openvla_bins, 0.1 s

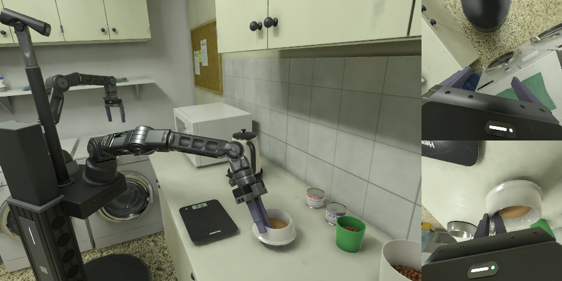R 170 276 785, 34 91 -24, 74 -10 67, 15. L -644 -139 1703, 6 95 32, -91 -8 41, 110. Camera 592, -6 -95 -32

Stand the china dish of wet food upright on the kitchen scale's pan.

128 128 128 128 128 128 19 128 128 128 128 128 128 255
